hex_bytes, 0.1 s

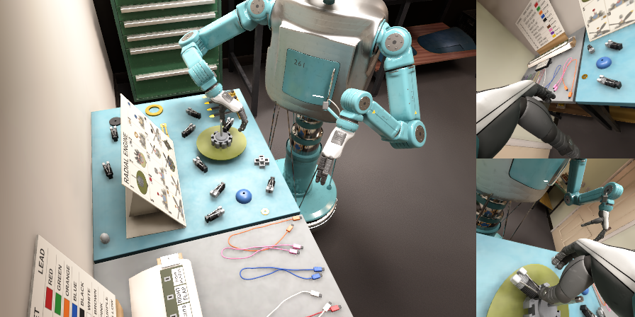R -6 863 1001, 3 100 -8, 92 -6 -39, 52, tips 15 13 124, 21 80 125, 4 81 125. L 289 826 759, 0 100 0, 48 0 87, 96, tips 15 12 123, 21 -106 124, 4 -106 125. Base. Camera 962, 1 72 69, 100 -2 0

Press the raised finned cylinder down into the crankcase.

7FD80B84580080080073D800800800800800800800800800800800800800800800000800800800800800800800800800800800800
